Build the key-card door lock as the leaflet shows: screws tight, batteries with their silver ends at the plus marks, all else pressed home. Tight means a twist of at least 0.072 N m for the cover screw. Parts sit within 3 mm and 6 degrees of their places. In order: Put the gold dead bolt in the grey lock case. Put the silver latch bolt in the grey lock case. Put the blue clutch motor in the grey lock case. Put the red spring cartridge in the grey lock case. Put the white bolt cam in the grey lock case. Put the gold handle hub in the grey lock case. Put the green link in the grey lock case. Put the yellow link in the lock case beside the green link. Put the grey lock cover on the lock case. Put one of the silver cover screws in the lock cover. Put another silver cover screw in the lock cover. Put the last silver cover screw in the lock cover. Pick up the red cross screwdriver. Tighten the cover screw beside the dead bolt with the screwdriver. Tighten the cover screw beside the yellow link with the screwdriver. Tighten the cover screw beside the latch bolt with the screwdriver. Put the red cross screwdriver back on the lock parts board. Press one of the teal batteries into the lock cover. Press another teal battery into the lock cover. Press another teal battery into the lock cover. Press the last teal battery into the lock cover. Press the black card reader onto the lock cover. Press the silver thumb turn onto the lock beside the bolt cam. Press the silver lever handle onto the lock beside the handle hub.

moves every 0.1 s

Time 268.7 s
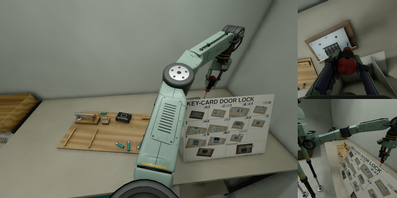C541 R588589389500600500599500489031e522549330

R502500500500439500500e503497498
R502500501500438500500
R502499501500438500500
R501500502500438500500e503498498
R501500502500439500500
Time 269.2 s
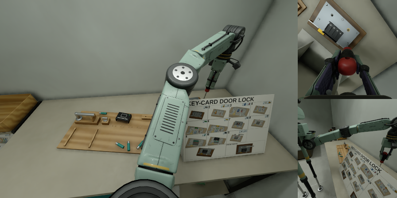C541 R589589389500600500553500585031e524548329

R500499502500438500500
R500500502500442500500e502498498
R500503500501463500500
R500505499501490500500
R500505499500521500500
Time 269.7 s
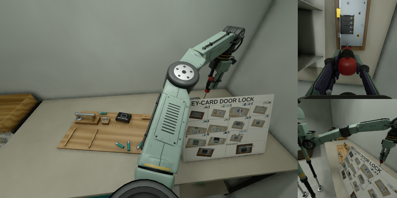C541 R589590390500600501480499598031e524548329

R500503500499544500500
R499503499500556500500
R499503498500558500500e496501502
R499503499500559500500
R499503499500558501500
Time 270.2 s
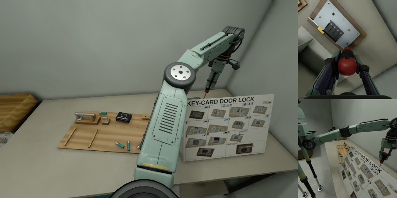C541 R588590389500600500566499576031e522549330

R499503499500559501500e498502502
R498502501499559500500
R498502501499557500500
R498502500500558500500e497501502
R498502501500558500500
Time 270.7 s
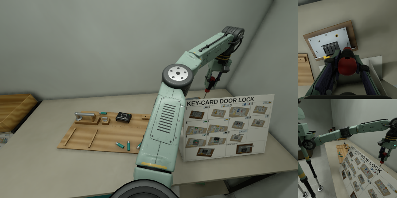C541 R588590389500600500598500480031e521550331

R498502501500558500500
R498502501500557500500e499502502
R498502502500557500500
R500502502500558501500
R501502502500557501500e504500498
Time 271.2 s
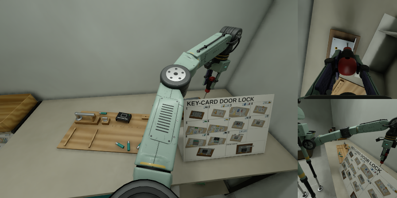C541 R587590390501600500533500405031e521551331

R501502502500559501500
R500502502500559500500
R500502502500558500500
R500502501500553500500
R500502501500536500500e501500500
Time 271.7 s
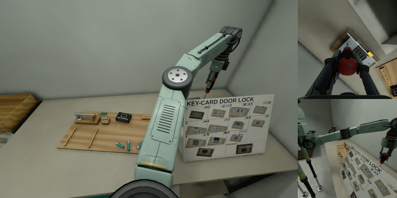C541 R587590390500600500436500424031e522552331

hold
hold
R501502500500502501500
hold
hold
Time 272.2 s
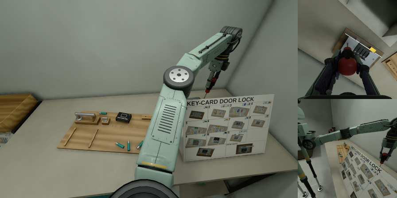C541 R587590391500600500427500431031e523552331

R500502501500525500500
R501502501500545500500
R501502501500536500500
hold
hold
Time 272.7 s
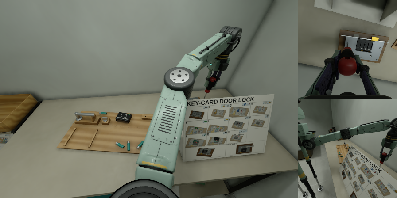C541 R587590391501600499405500467031e524553331

R500502500
hold
R501501500500498501500
R501500500500495501500
R499494499501495500500
R497486498
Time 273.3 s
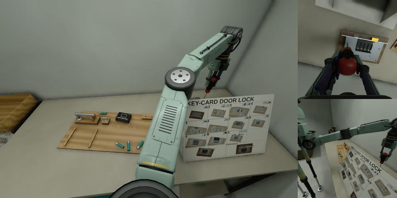C541 R587590391500600500407500463031e524552331

R493475497500499500500e499484495
R488470496499499501500
R476478492501494501500
R464491488502489501500
R452503484502487501500
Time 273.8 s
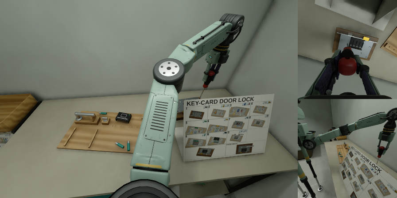C541 R578579387499600502410500456031e512546332

R447507480502486502500e426497502
R441509478502485502500e427495496
R439509477502484502500e432496491
R437510478501484502500e436499487
R439510478501485503500e441499482
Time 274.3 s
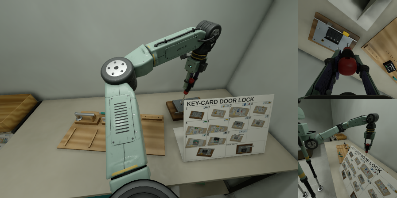C541 R548584376495600507425501434031e474544329

R439510478501485503500e445499478
R439509477502485503500e447498474
R438509478501484503500e450499471
R440509478501484504500e454500469
R439509477501484504500e456500466
